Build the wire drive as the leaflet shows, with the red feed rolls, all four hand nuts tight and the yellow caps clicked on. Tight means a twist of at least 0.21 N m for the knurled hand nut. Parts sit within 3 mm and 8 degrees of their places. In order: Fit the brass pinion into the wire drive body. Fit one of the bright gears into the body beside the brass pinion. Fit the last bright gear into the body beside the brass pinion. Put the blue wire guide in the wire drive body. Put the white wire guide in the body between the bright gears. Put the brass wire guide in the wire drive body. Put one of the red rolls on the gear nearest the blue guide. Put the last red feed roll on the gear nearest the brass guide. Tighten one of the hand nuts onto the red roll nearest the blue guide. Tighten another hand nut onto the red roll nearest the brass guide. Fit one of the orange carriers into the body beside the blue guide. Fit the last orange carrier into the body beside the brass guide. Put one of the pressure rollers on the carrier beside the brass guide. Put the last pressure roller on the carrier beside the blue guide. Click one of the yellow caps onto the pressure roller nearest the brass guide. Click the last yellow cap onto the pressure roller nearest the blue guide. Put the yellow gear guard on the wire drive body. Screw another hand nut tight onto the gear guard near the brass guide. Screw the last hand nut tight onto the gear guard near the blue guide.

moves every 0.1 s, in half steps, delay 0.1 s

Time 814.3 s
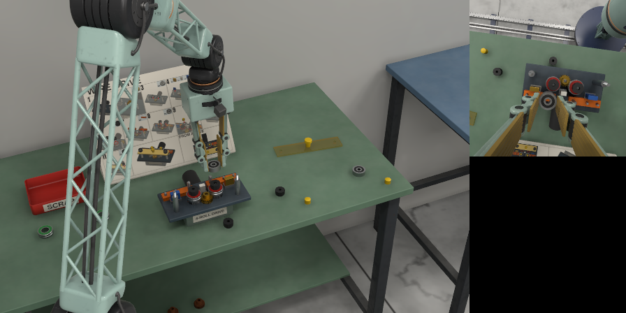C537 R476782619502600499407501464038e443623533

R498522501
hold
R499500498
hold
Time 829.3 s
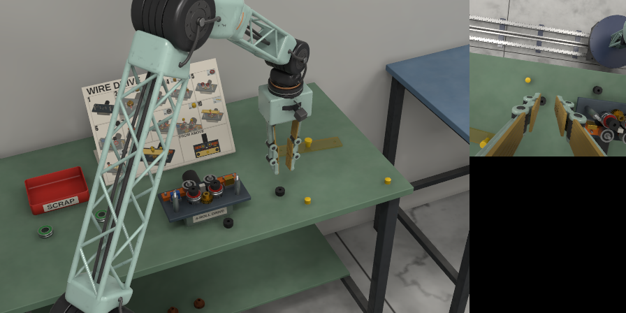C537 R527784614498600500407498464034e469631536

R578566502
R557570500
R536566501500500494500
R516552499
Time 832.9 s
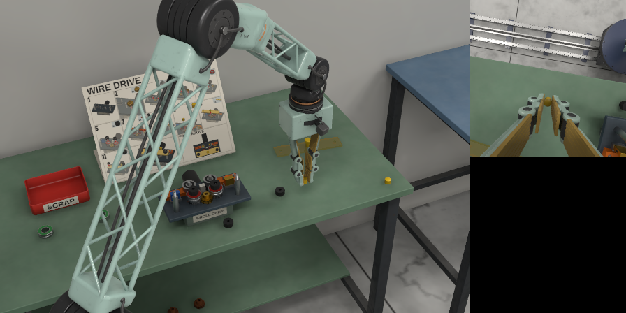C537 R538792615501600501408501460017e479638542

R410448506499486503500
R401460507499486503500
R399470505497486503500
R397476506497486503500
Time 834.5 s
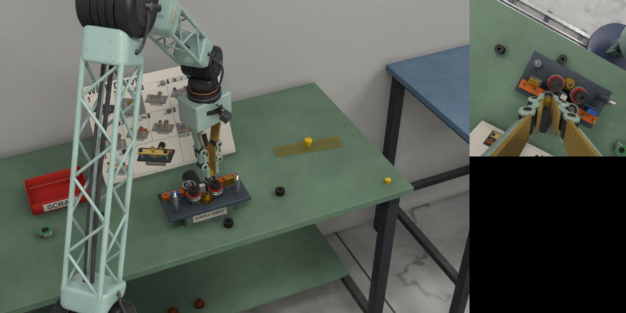C537 R474788619500600500424499434017e444625537

hold
hold
R500502500
R500506500
R500510500
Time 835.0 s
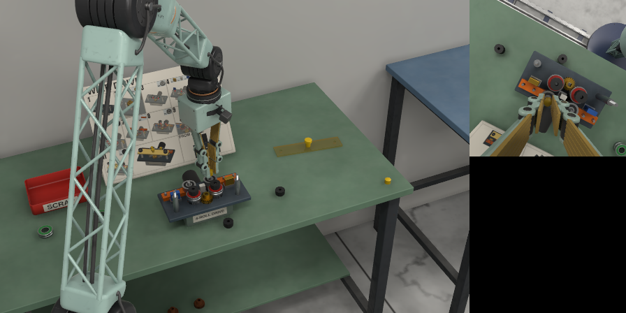C537 R474788619500600500424500434017e444625536

R500512500
R500512500
R500512500
R500510500
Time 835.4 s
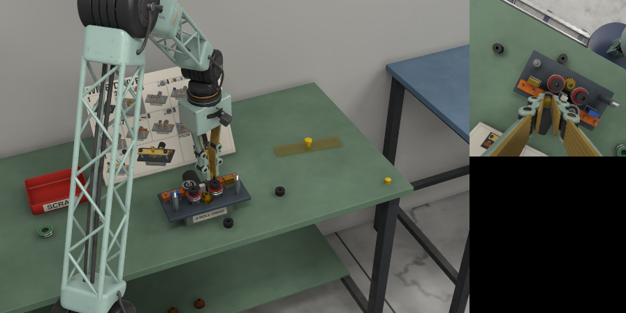C537 R474791619500600500424499434017e445626538

R500510500
R499510498
R500510500
hold
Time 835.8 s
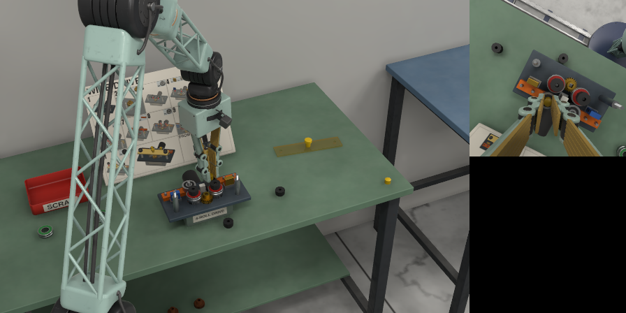C537 R474792619500600500424500435017e445626539

hold
R500500500
hold
hold
hold
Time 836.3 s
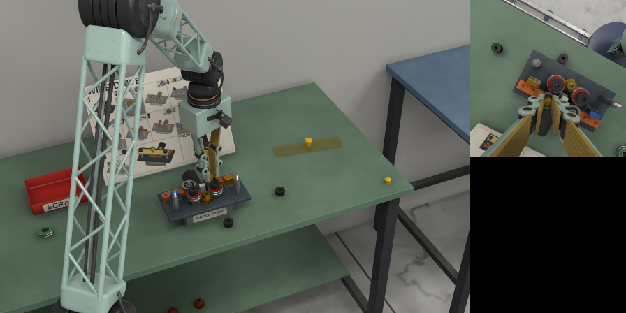C537 R474792619500600500424500435017e445626539

R500500500500500500515
R500500500500500500507
hold
hold
hold
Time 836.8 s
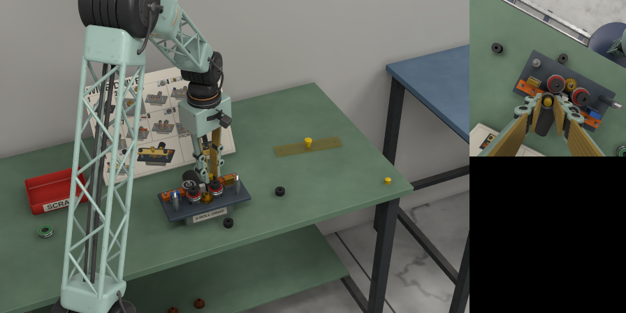C537 R474792619500600500424500435024e445626539

hold
R500484500
R509470501
R543466503
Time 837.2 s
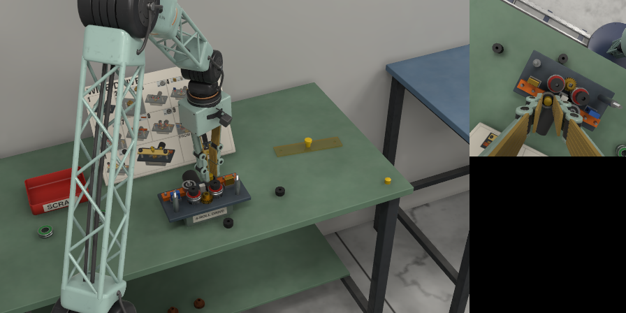C537 R474790619500600500424500434024e445626538

R581478510500500500504
R600490512
R605496512500500500503
R607500514
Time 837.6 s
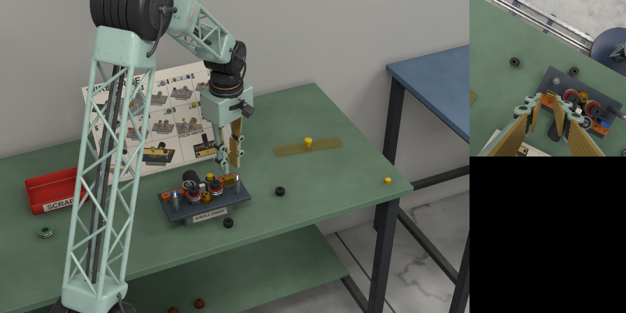C537 R491785621499600500425499434028e451626537

R607502512
R605506512
R605506512499500496503
R607506514
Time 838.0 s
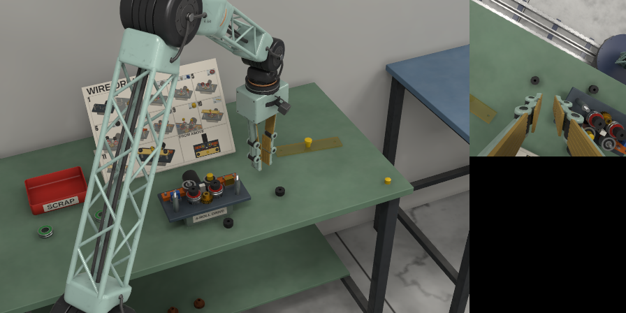C537 R513786623498600500425498434027e463632541

R607508512501500496504
R607508512
R605510512
R607512514
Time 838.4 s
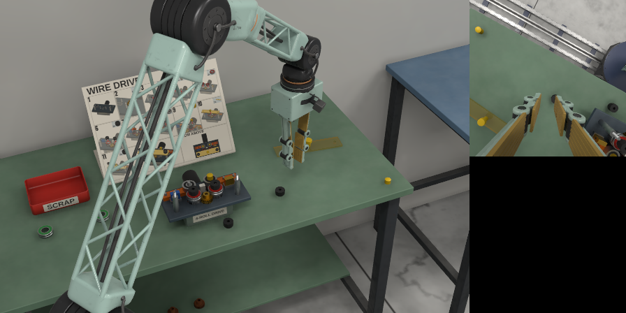C537 R536787626498600500425498434031e476639546

R605512512
R607512512
R605514512501500496505
R605516512
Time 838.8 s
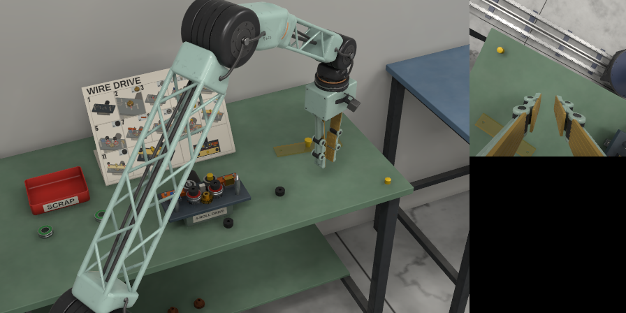C537 R559789628498600499425498434031e490648550

R605518514
R605520514503500495497
R605522514
R603526513
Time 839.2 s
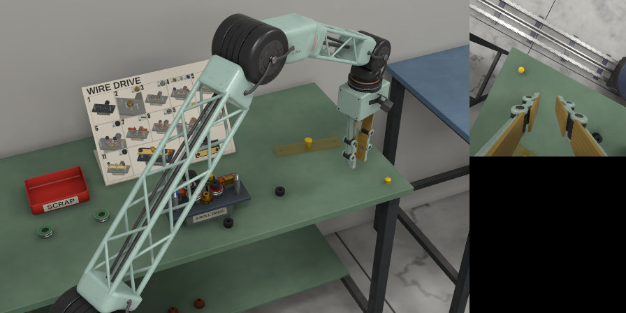C537 R581792631498600499425498434035e504661554

R599530512
R585536510
R568538509
R542536505
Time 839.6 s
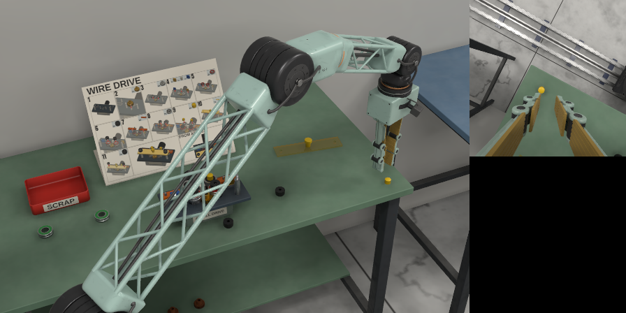C537 R601799633498600499425498434034e518677558

R516532503
R503518501
hold
hold
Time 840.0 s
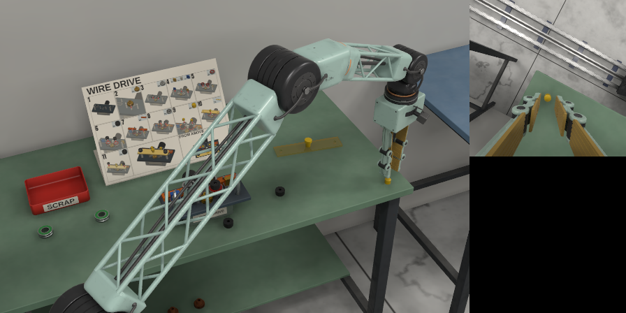C537 R605804634499600500425499434034e522682559

hold
R499514503500500500496
R498526501500500500494
R498538501
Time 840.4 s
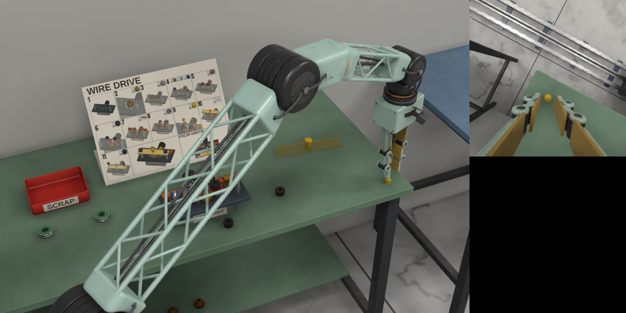C537 R605806634500600500425500434033e521682560

R498536501
R499530503
R500520500
R500510500
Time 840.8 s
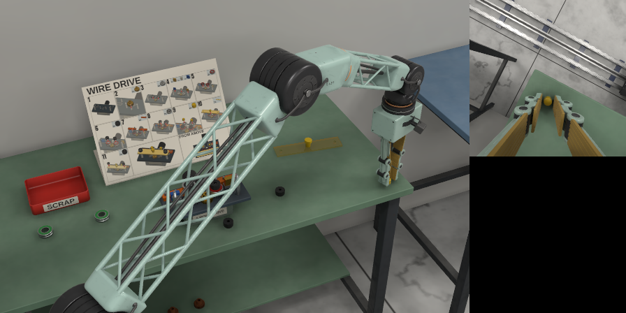C537 R604813634500600500425500434028e522685561

hold
R500500500
hold
R500500500500500500473
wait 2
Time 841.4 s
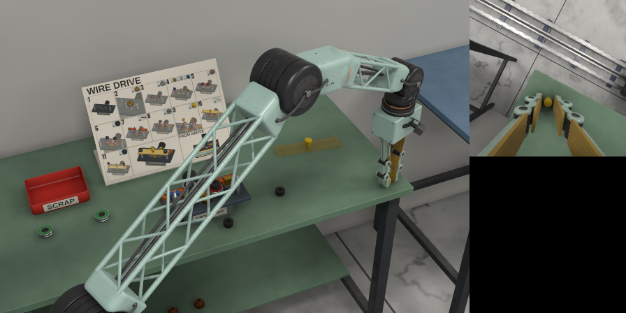C537 R604814634500600500425500434028e523685561

hold
hold
hold
hold
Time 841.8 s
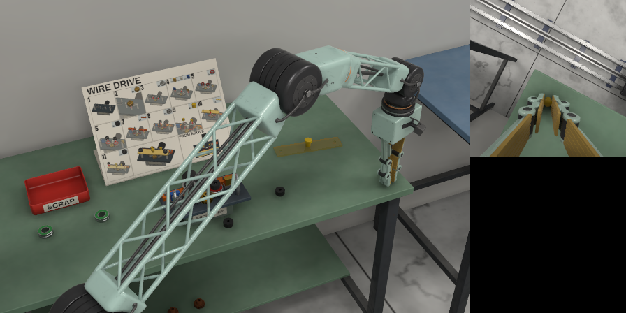C537 R604814634500600500425500434017e523685561

hold
R500478500
R498454501
R491424499
R480412498
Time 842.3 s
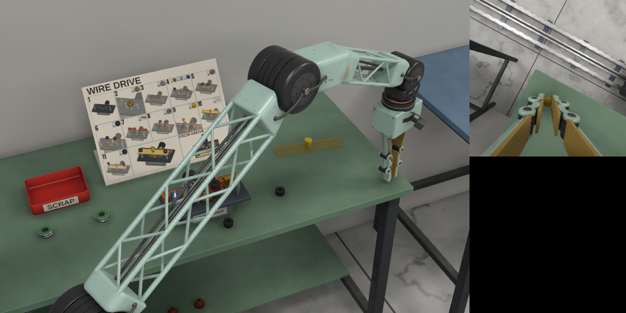C537 R604807634500600500425500434017e522683560

R451416493
R423434489
R405452487
R400462484
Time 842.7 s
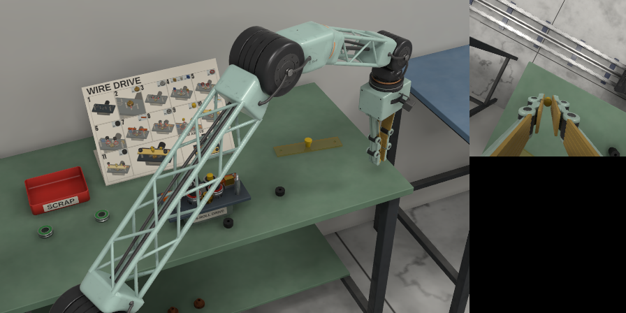C537 R592791632501600501425502434017e512669556

R396470485
R396474485
R395476486
R396480485
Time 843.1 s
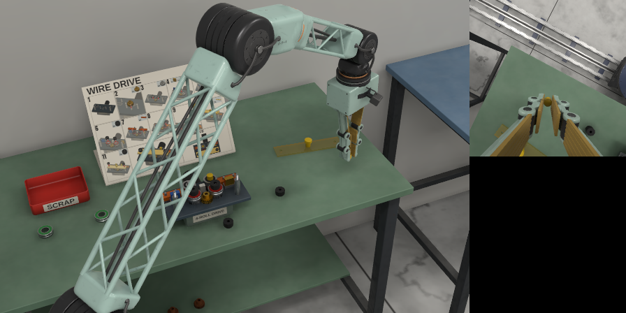C537 R570785629502600501425502434017e497653550

R394484484
R394486484
R395486486
R395488486
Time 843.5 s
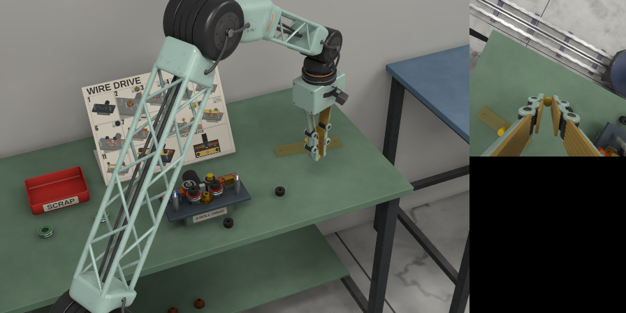C537 R547781626502600501425502434017e482641545

R394490484
R392492485
R395494486
R393496486
